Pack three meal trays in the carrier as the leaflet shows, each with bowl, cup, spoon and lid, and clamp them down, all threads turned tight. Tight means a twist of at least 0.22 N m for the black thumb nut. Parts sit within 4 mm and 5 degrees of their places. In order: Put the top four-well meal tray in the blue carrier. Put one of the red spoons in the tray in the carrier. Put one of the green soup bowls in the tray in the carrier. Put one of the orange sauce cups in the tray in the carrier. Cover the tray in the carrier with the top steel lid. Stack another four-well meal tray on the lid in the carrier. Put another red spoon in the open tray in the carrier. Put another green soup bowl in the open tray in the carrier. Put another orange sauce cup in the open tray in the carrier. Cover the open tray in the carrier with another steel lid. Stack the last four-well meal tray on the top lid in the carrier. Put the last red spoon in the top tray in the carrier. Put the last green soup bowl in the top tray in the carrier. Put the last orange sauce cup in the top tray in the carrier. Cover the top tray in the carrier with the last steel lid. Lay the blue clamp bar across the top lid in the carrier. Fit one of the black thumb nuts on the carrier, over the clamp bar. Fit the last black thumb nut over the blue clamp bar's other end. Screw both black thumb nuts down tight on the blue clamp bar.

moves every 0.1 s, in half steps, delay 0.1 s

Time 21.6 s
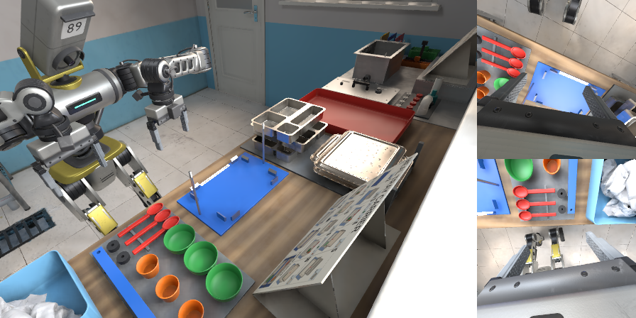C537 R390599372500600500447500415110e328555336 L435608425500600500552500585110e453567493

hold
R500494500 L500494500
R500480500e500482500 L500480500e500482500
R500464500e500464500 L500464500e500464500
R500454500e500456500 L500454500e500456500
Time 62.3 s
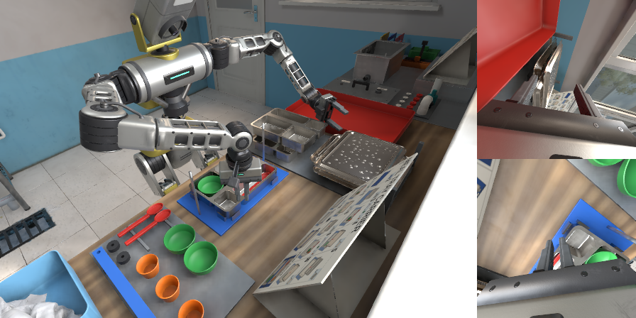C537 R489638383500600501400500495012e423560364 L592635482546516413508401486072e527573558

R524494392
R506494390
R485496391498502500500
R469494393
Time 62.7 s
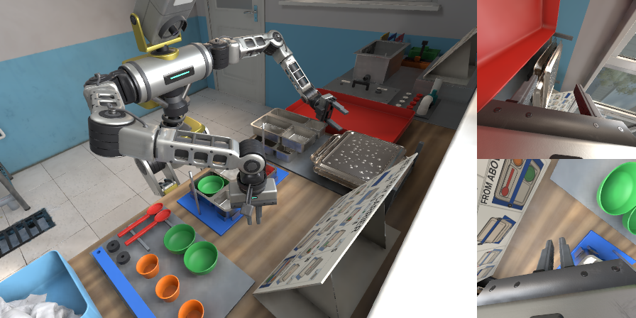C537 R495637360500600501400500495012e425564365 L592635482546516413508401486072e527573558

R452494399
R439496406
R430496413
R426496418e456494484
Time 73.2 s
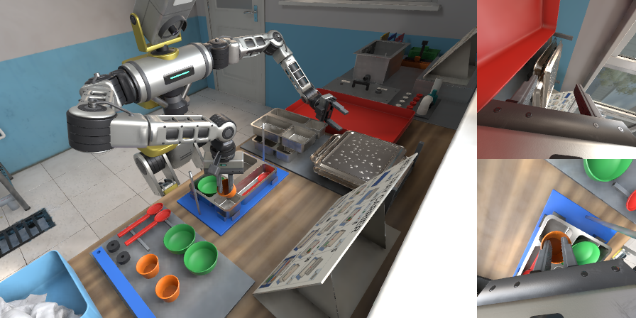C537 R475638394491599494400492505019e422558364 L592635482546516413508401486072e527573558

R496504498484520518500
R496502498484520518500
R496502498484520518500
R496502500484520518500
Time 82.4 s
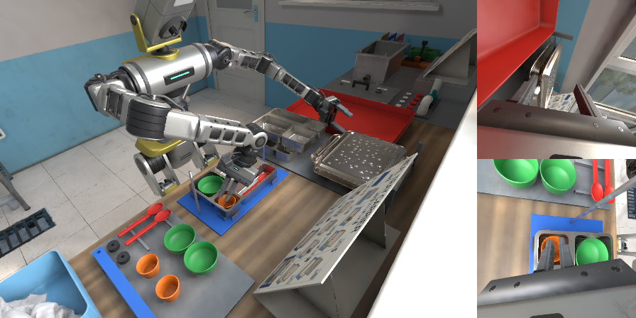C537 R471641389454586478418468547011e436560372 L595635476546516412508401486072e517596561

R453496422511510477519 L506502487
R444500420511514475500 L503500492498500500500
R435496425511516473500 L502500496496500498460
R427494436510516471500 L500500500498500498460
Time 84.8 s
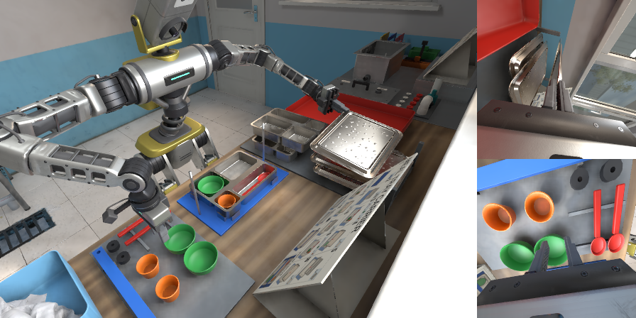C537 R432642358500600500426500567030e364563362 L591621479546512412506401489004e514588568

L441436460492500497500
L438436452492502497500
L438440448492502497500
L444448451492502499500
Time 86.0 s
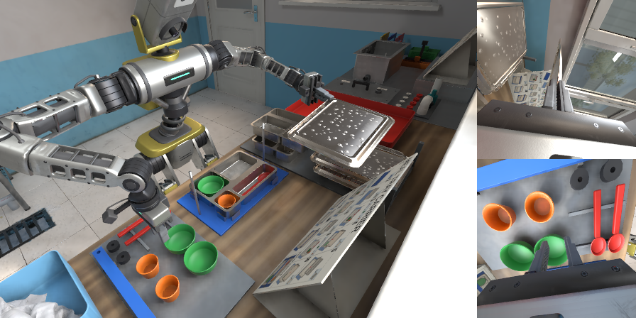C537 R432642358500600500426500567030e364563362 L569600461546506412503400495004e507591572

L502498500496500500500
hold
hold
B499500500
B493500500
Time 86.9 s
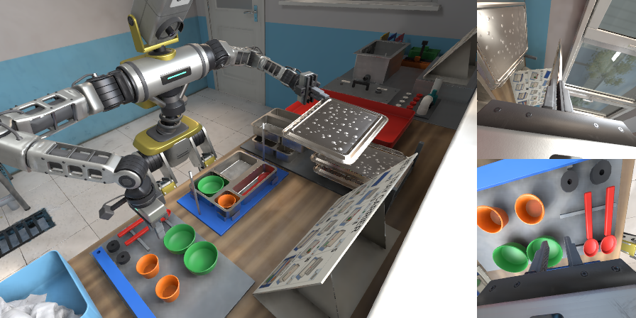C537 R425642365500600500426500567030e355563371 L562600468546505412503400495004e498592580

B442500500
B438500500
B437500500
B439500500
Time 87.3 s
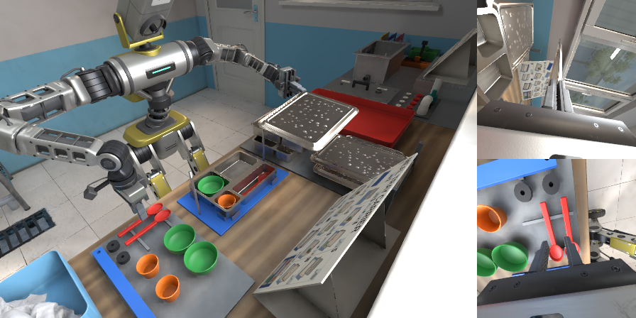C537 R409642380500600500426500567030e341563384 L546600483546505412503400495004e484592593

B444500500
B451500500
B460500500
B471500500
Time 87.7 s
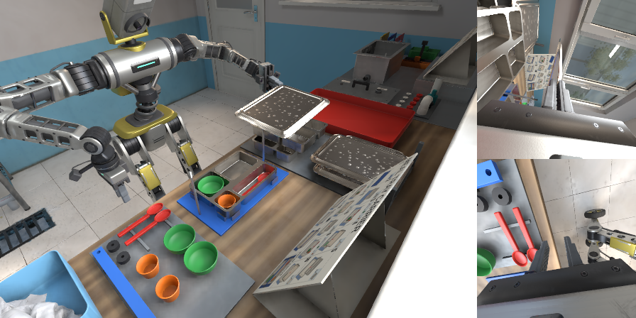C537 R389642399500600500426500567030e320563405 L526600502546505412503400496004e463592614

B484500500
hold
hold
hold
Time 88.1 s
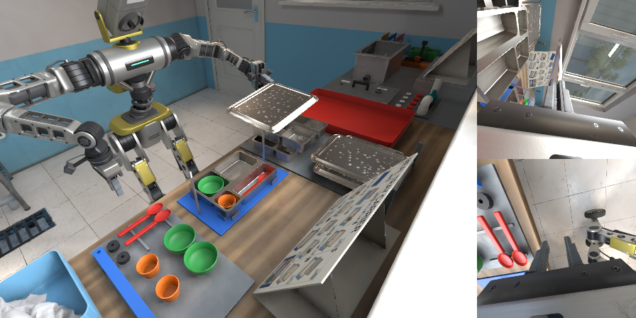C537 R385642403500600500426500567030e317563407 L522600506546505412503400495004e460592617

hold
hold
hold
L499492492
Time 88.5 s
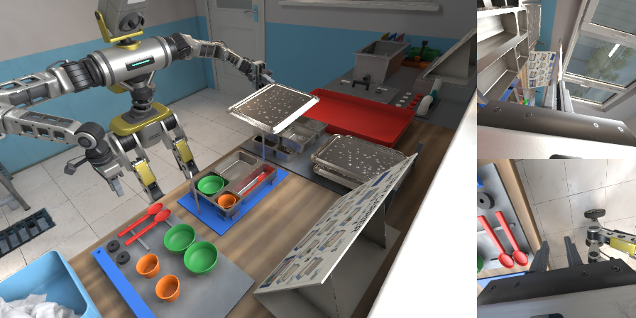C537 R385642403500600500426500567030e317563407 L522600506546505412503400495004e460592616

L496486481
L489490456498500502500
L484498434
L480504421498502502500
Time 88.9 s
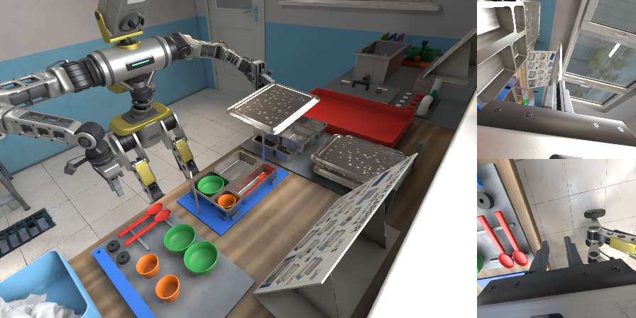C537 R385642403500600500426500567030e317563407 L521599499547506412504400495004e465596611

L476508420
L470510418498500504500
L459512410
L445512408498502504500
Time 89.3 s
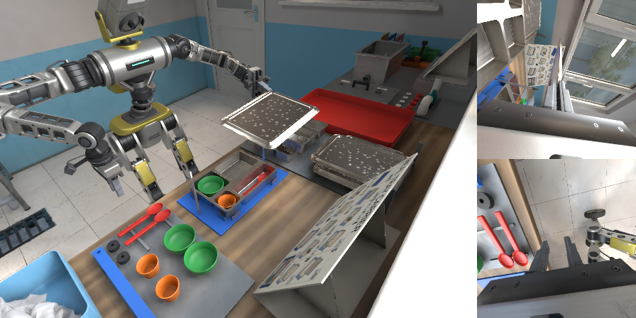C537 R385642403500600500426500567030e317563407 L517601484547507412505400495004e470604601

L434512415
L420508429498502504500
L408502446498502504500
L408500464
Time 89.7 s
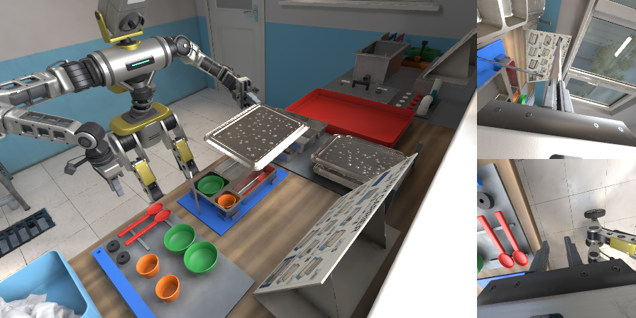C537 R385642403500600500426500567030e317563407 L500603465547508412508400495004e469622580

L416504477498504502500
L435520488
L464542496498502502500
L486560498498500502500
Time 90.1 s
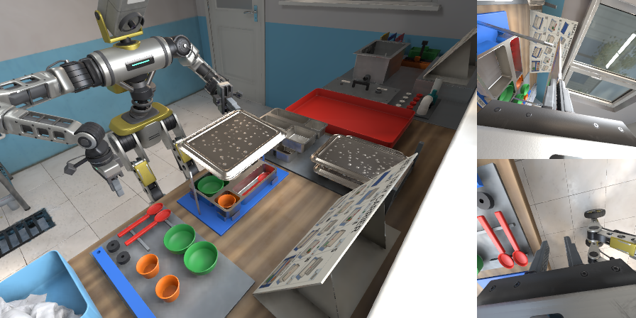C537 R385642403500600500426500567030e317563407 L484607460545509411509401494004e461630576

L496568500
L498572500
L500572500
L500570500
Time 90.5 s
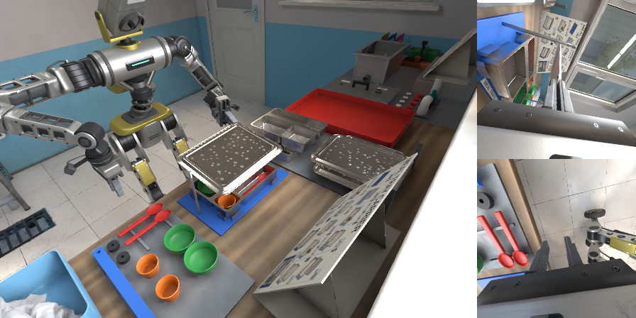C537 R385642403500600500426500567030e317563407 L483622460545509411509401494004e451634579

L500570502
L500560502
L500540500
L500520500
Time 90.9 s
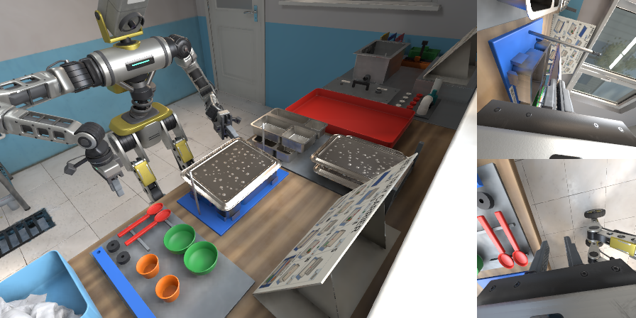C537 R385642403500600500426500567030e317563407 L483636460545509411509401494004e442637579

L500508500
hold
hold
hold
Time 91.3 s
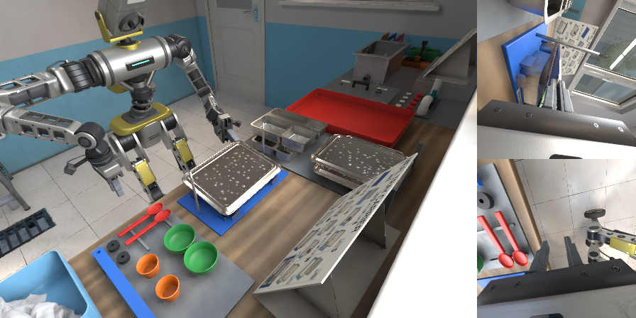C537 R385642403500600500426500567030e317563407 L483638460545510411509401494004e441638579

hold
L500496500
hold
L500496498
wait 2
L500506500
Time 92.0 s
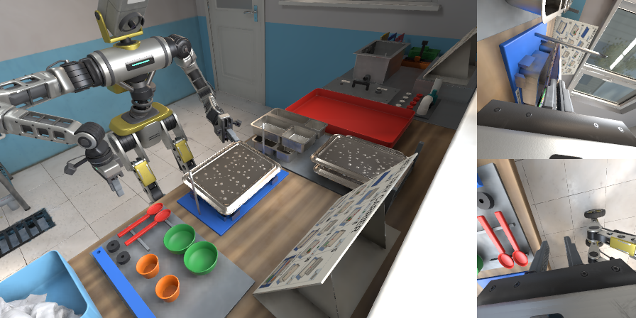C537 R385642403500600500426500567030e317563407 L483638460545509411509401494004e442638579

L500512500496500501500
L500514500
L500514500
L500514500
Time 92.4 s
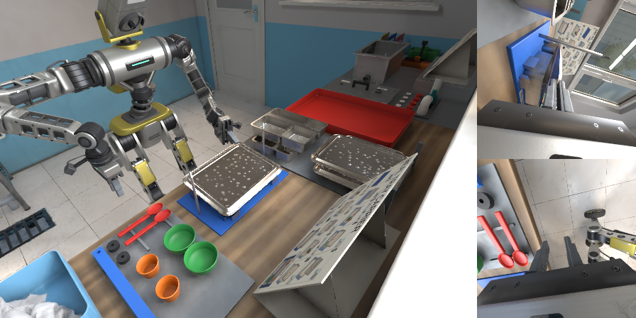C537 R385642403500600500426500567030e317563407 L483641460545509411510401495004e439638578

L500514500
L498512500
L498514502
L500516502
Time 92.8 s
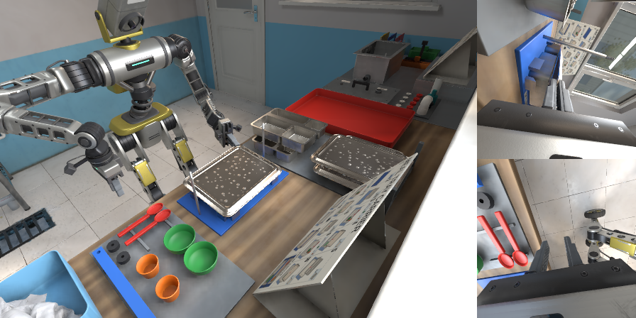C537 R385642403500600500426500567030e317563407 L483643460546508411509400496004e435640577

L500516502
L498514500
L498512500
L500508500
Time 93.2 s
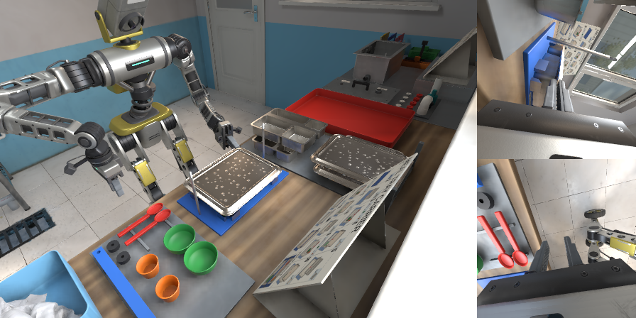C537 R385642403500600500426500567030e317563407 L483646460546507411508400496004e432640576

L500506502503500504520
hold
L500500500
hold
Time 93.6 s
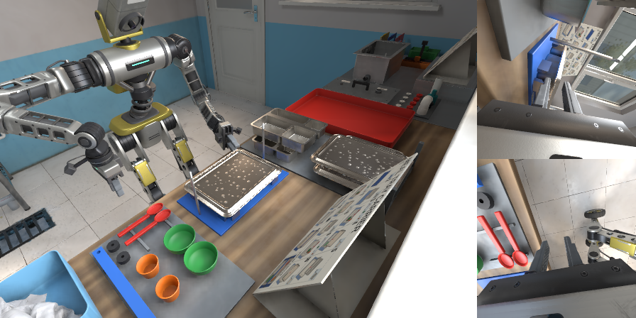C537 R385642403500600500426500567030e317563407 L483647460546509411510401495024e433640577

hold
hold
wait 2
L500502500
hold
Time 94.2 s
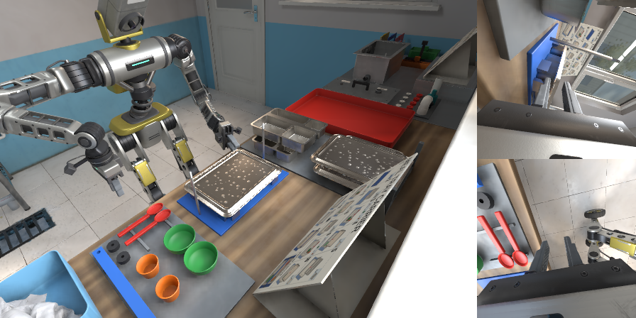C537 R385642403500600500426500567030e317563407 L483647460546509411510401495024e434640577

hold
hold
L495500511
L489500523
L484496532
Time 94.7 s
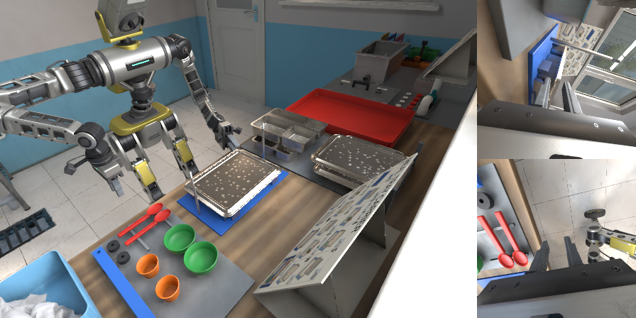C537 R385642403500600500426500567030e317563407 L483647461546509411510401495024e433640578

L488490535504500500500
L504476529513500506500
L524466519525500513500
L537464509530500516500
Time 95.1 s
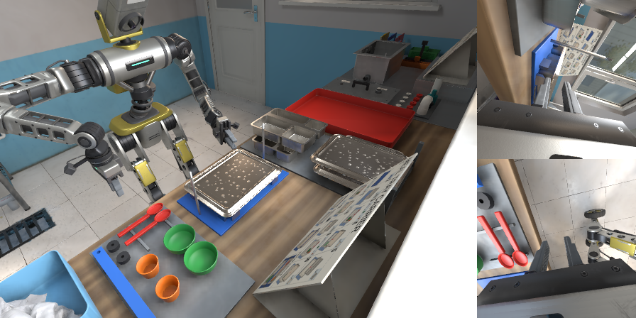C537 R385642403500600500426500567030e317563407 L481644468545514412512401491024e437636586

L544466502534498516524
L546468500534496516500
L546468502534494518500
L544468504534490520500
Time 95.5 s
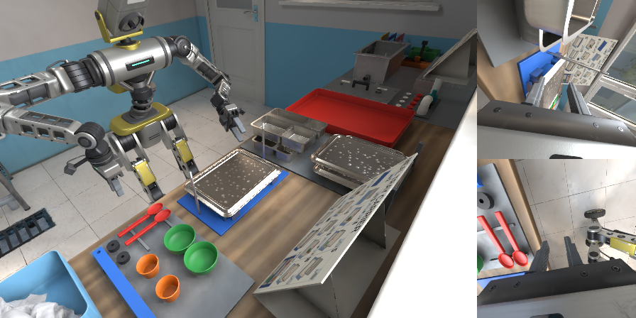C537 R385642403500600500426500567030e317563407 L491636469543543421526410465048e470620583

L544470505532488520500e550472452
L541472509530484518500
L539472513528482518500
L536474517524478519500
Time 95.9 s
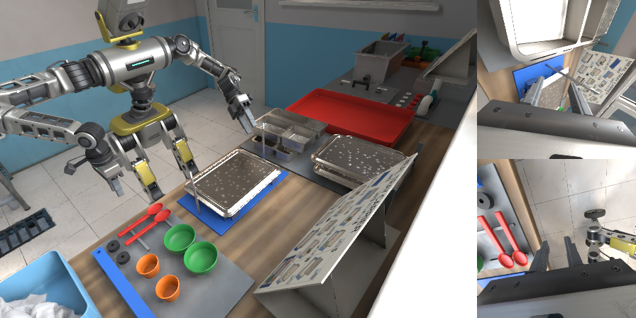C537 R385642403500600500426500567030e317563407 L501629471543566438542425449048e480614572

L536478521522476519500
L531480522522474519500
L529482526520472519500
L527486528516472518500
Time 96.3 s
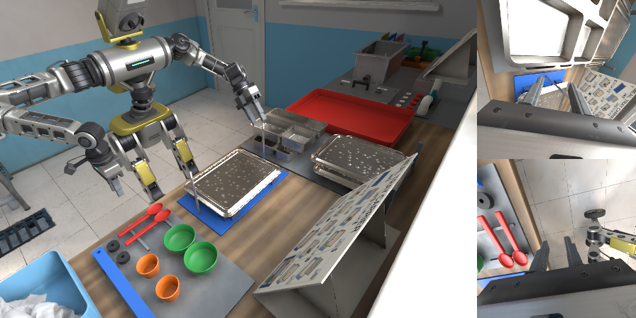C537 R385642403500600500426500567030e317563407 L508624475542581458561441447048e484610563

L527488530514470518500
L522490531512468518500
L518492531512468518500e514478484
L516494530510468515500e519466496
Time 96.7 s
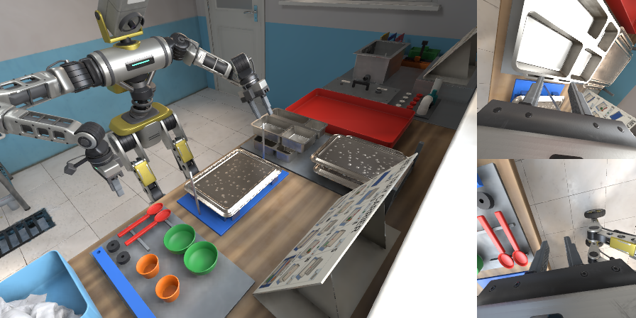C537 R385642403500600500426500567030e317563407 L513622482537590476579456458048e487606558

L514494532508466515500e520460504
L512496532506466515500e519460510
L510498532504466515500e517462512
L508498531504466515500e514464514
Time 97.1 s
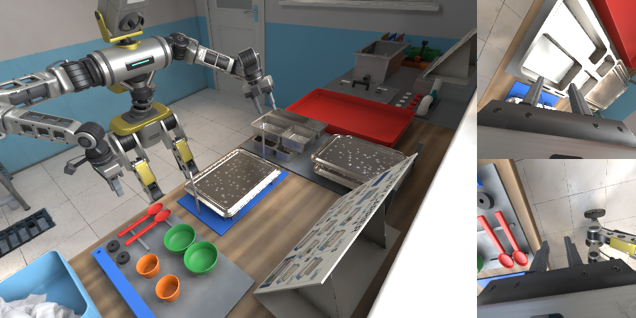C537 R385642403500600500426500567030e317563407 L516621489531595490592468478048e491598559

L506498531502464514500e512466516
L504500529500464512500e510468517
L502500529500464512500e508470519
L502500529500464512500e507468521
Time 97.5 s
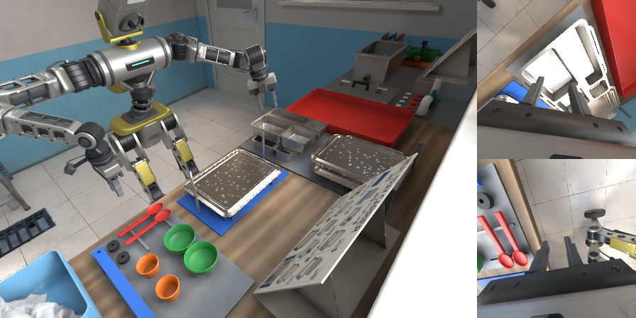C537 R385642403500600500426500567030e317563407 L517620495523597498597477500048e493592562

L503500527499464512500e507464523
L503500527499464512500e505466523
L501502526499464510500e501480520
L501504526497464510500
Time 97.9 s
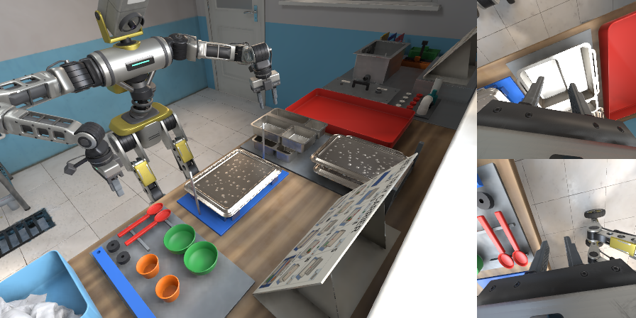C537 R385642403500600500426500567030e317563407 L518620502513599504594486531048e494584568

L501504524495464509500
L501504524495464509500
L501508524497464510500
L499514524495464507500
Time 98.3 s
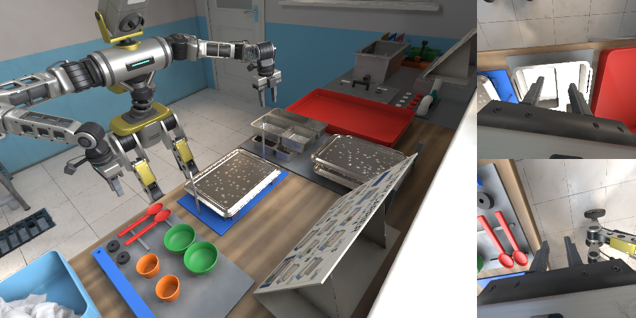C537 R385642403500600500426500567030e317563407 L518621507505600503583494556048e493584572

L499520522495466507500
L500524518495476505500
L501524510498486504500
L500514504
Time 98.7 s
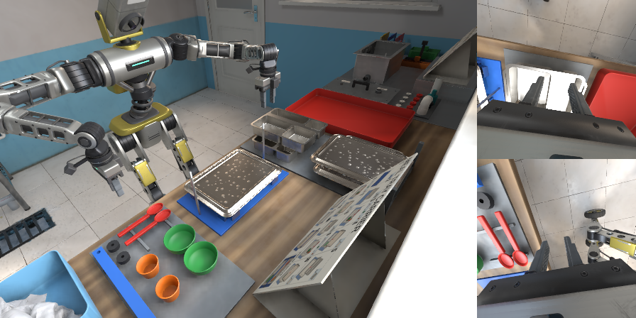C537 R385642403500600500426500567030e317563407 L518626511500600500569500572048e492586577

L500504500500498500500
hold
L500500500
B502500500
B510500500
